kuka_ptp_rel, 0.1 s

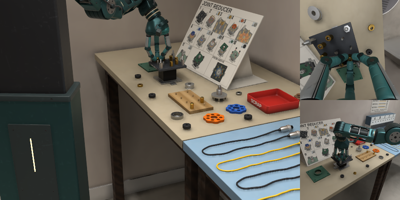R joints 23 43 51 -40 -92 -95, 534 -275 944, 0 0 -100, 35 94 0, 12, tips 0 -14 153, 12 7 153, -12 7 153. Torso joints 779. Base. Camera -1222 -441 1477, 92 11 -38, 10 -99 -3

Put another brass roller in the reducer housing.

PTP_REL {A1 0.00, A2 -0.10, A3 1.12, A4 -0.03, A5 -0.77, A6 -0.66}
GRIP(15.9)
SET_thumb({thumb_x 0.0, thumb_y -1.3, thumb_z 0.1})
SET_index({index_x 1.9, index_y 0.5, index_z 0.2})
SET_middle({middle_x -1.8, middle_y 1.0, middle_z 0.2})
